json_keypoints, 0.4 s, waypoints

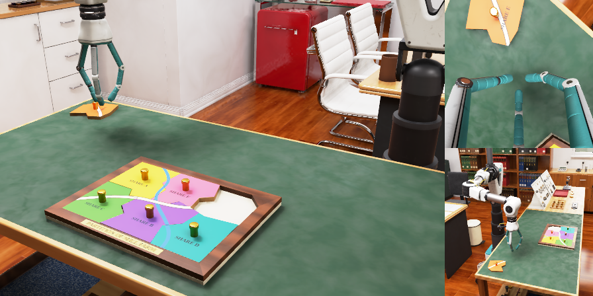R 430 -713 83, 0 1 -100, -7 100 1, 26, tips 0 -19 200, 17 10 199, -17 10 200. Base. Camera 1287 133 471, -79 -45 -41, -50 87 0
{"arm": {"points": [430.1, -713.7, 202.8, 431.8, -736.0, 82.7, 428.8, -689.8, 83.0], "thumb": [0.0, -19.3, 199.6], "index": [17.0, 10.1, 199.4], "middle": [-17.0, 9.6, 199.9]}, "base": [0.0, 0.0, 0.000]}

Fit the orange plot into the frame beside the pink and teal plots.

{"arm": {"points": [353.0, -823.2, 176.9, 350.4, -846.1, 56.9, 355.5, -799.9, 57.0], "thumb": [0.0, -18.8, 199.0], "index": [16.8, 9.9, 198.7], "middle": [-16.9, 9.6, 199.9]}}
